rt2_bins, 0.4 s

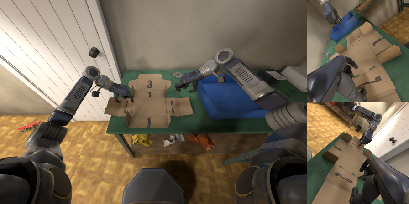R 532 -178 139, 1 8 -100, 7 99 8, 30, tips 16 16 107, 16 78 107, 6 44 74, -10 40 66, -22 39 59. L 530 178 58, 1 -5 -100, -11 99 -5, 42, tips 16 -9 118, 15 -89 124, 6 -44 74, -10 -40 66, -22 -39 59. Base. Head 0 50. Camera 111 0 553, 64 0 -77, 0 -100 0

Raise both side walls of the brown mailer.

0 131 108 110 131 129 116 177 128 128 128 128 128 128 128 128 128 128 128 128 128 128 128 128 174 133 117 127 139 177 128 124 125 128 135 120 128 128 128 128 128 128 128 128 128 128 128 128 128 128
